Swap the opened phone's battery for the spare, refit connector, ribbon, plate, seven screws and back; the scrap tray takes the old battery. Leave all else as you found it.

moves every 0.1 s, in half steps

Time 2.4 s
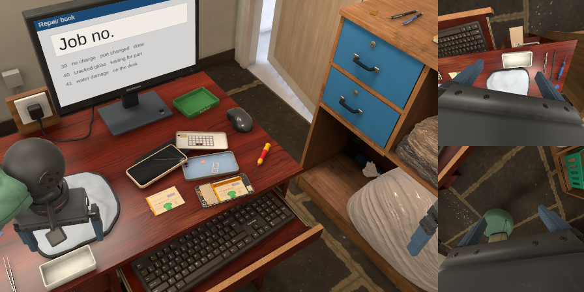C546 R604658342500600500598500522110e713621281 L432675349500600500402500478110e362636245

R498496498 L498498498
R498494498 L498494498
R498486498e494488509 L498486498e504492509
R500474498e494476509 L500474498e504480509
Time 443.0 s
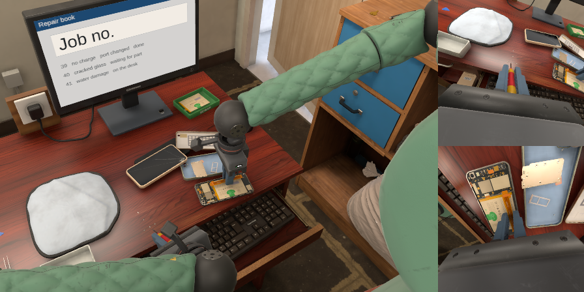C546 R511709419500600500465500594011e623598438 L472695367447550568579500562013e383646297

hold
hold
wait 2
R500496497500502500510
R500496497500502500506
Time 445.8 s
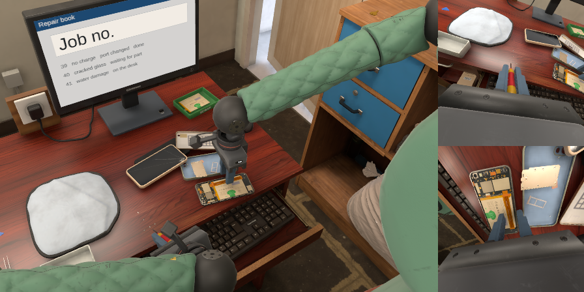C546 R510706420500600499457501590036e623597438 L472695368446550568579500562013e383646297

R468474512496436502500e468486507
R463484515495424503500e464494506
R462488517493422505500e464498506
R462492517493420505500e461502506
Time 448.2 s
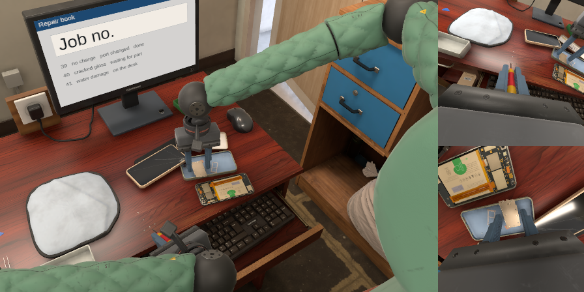C546 R491709429503599488404500473040e603597441 L472695367447550568579500562013e383646297

R501506496
hold
R500496497500500500497
R500496497500500500496
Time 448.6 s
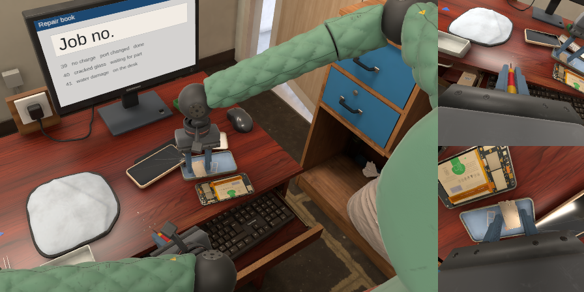C546 R491710429503599488404500473040e603598441 L472695367447550568579500562013e383646297

hold
R501498498500500500497
hold
R500498497500500500497
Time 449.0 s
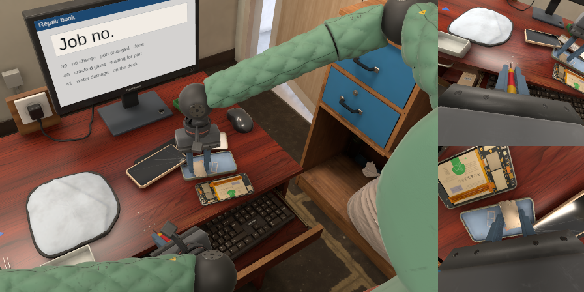C546 R492710429503599487404500473033e603598441 L472695367447550568579500562013e383646297

R500496497
hold
hold
hold
R500482497
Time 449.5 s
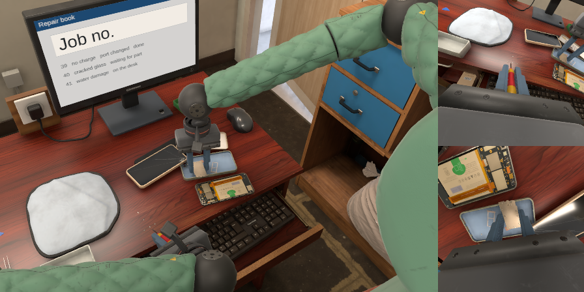C546 R492710429503599487404500473032e603598441 L472695367447550568579500562013e383646297

R501468493
R509466471506498502500
R519476445511494502500
R523486430513492503500
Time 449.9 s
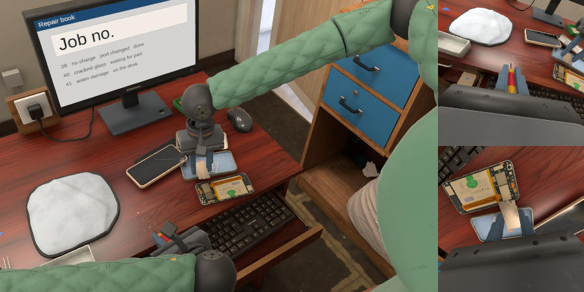C546 R494704421502600493405500470032e606595441 L472695367447550568579500562013e383646297

R523494430513492503500
R521500439510494504500e497498500
R516504451509494502500
R508510470
